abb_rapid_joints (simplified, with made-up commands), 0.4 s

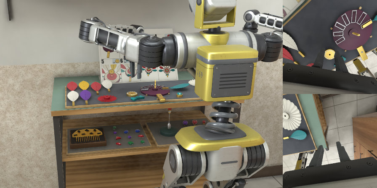R joints 103 71 -93 104 96 -98 34, 413 -355 163, 0 0 -100, 0 -100 0, 38. L joints 101 42 -105 97 -83 81 5, 469 186 96, 1 -1 -100, -75 -67 0, 28. Torso joints 371. Base. Camera -1064 510 561, 92 -21 -34, -22 -98 1
T_ROB_R: MoveAbsJ [102.8,70.7,-93.0,104.0,96.4,-97.8,33.7], v10, fine, tool0;
T_ROB_R: g_MoveTo 38.1;
T_ROB_L: MoveAbsJ [100.7,41.7,-104.6,96.9,-83.0,81.1,5.5], v10, fine, tool0;
T_ROB_L: g_MoveTo 28.2;
Set_torso [371.4];
Set_base [0.0,0.0,0.0];

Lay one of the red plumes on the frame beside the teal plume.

T_ROB_R: MoveAbsJ [102.9,70.7,-93.0,104.0,96.4,-97.9,33.7], v10, fine, tool0;
T_ROB_L: MoveAbsJ [99.2,55.9,-106.4,92.1,-85.3,80.8,19.4], v400, fine, tool0;
Set_base [-0.2,0.0,0.0];
